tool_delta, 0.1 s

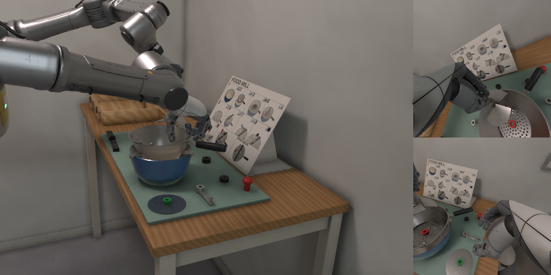R -46 322 912, -17 90 39, 92 0 40, 45, tips 14 20 134, 26 81 135, 7 81 136, -11 43 71. L -102 286 1156, 1 100 0, -68 1 -73, 1, tips 17 -41 134, 26 -58 136, 6 -59 135, -11 -46 60. Base. Camera 560, 1 34 94, 100 -4 0

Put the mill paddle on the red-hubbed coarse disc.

R500500500500500500501t500500500r500500500 L498535534499499486499t500485494i498509497m500508496r500501501 B500500500
